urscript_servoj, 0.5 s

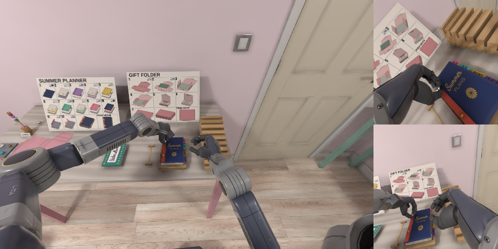R joints -36 -7 17 122 -7 -48 65, 481 -64 178, 49 62 -61, 85 -48 20, 13, tips 15 33 124, 24 61 126, 6 61 125, -10 40 66, -21 39 60. L joints 27 71 -94 72 55 -47 30, 607 63 71, -1 1 -100, -90 44 1, 10, tips 16 -33 124, 24 -56 125, 6 -59 125, -10 -43 56, -22 -42 51. Torso joints 600. Base. Camera 114 -7 664, 71 -6 -70, -8 -100 0
servoj([-0.6314, -0.1202, 0.2969, 2.1294, -0.1282, -0.8309, 1.1289]) # right
rq_move(220) # right
set_thumb([0.015, 0.033, 0.124]) # right
set_index([0.024, 0.061, 0.126]) # right
set_middle([0.006, 0.061, 0.125]) # right
set_ring([-0.010, 0.040, 0.066]) # right
set_little([-0.021, 0.039, 0.060]) # right
servoj([0.4715, 1.2373, -1.6425, 1.2635, 0.9646, -0.8255, 0.5152]) # left
rq_move(228) # left
set_thumb([0.016, -0.033, 0.124]) # left
set_index([0.024, -0.056, 0.125]) # left
set_middle([0.006, -0.059, 0.125]) # left
set_ring([-0.010, -0.043, 0.056]) # left
set_little([-0.022, -0.042, 0.051]) # left
set_torso([0.600])
set_base([0.000, 0.000, 0.0000])

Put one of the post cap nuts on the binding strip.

servoj([-0.6314, -0.1176, 0.2972, 2.1276, -0.1281, -0.8321, 1.1279]) # right
rq_move(219) # right
set_thumb([0.015, 0.032, 0.124]) # right
set_middle([0.006, 0.061, 0.126]) # right
set_ring([-0.010, 0.040, 0.065]) # right
servoj([0.4853, 1.2367, -1.5970, 1.1292, 1.4210, -0.7711, -0.2314]) # left
rq_move(255) # left
set_thumb([0.011, -0.043, 0.121]) # left
set_index([0.023, -0.053, 0.124]) # left
set_middle([0.005, -0.052, 0.123]) # left
set_ring([-0.011, -0.042, 0.056]) # left
set_little([-0.021, -0.041, 0.052]) # left
set_base([0.000, 0.000, 0.0005])
